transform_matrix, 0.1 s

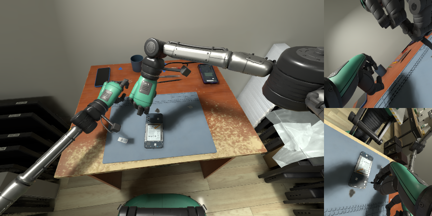R 458 62 843, 19 16 -97, -95 29 -14, 1, tips 13 35 124, 21 50 123, 4 52 123, -9 33 67, -19 34 62. L 574 161 824, 74 -24 -63, -53 37 -76, 11, tips 17 -29 106, 18 -65 108, 7 -44 74, -10 -40 66, -21 -39 60. Base. Head 0 44. Camera 148 0 1259, 60 0 -80, 0 -100 0
right matrix: -0.261 -0.946 0.191 0.458 -0.943 0.292 0.159 0.062 -0.206 -0.138 -0.969 0.843; gripper: 0.001; thumb: 0.013 0.035 0.124; index: 0.021 0.050 0.123; middle: 0.004 0.052 0.123; ring: -0.009 0.033 0.067; little: -0.019 0.034 0.062
left matrix: -0.416 -0.534 0.736 0.574 -0.898 0.369 -0.241 0.161 -0.143 -0.761 -0.633 0.824; gripper: 0.011; thumb: 0.017 -0.029 0.106; index: 0.018 -0.065 0.108; middle: 0.007 -0.044 0.074; ring: -0.010 -0.040 0.066; little: -0.021 -0.039 0.060
base: 0.000 0.000 0.000
head: 0.003 0.766

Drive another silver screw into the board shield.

right matrix: -0.260 -0.947 0.190 0.458 -0.943 0.291 0.159 0.062 -0.206 -0.138 -0.969 0.842; gripper: 0.000; thumb: 0.012 0.038 0.124; index: 0.021 0.049 0.123; middle: 0.004 0.050 0.122; ring: -0.009 0.032 0.068; little: -0.019 0.033 0.063
left thumb: 0.017 -0.028 0.106
head: 0.004 0.766
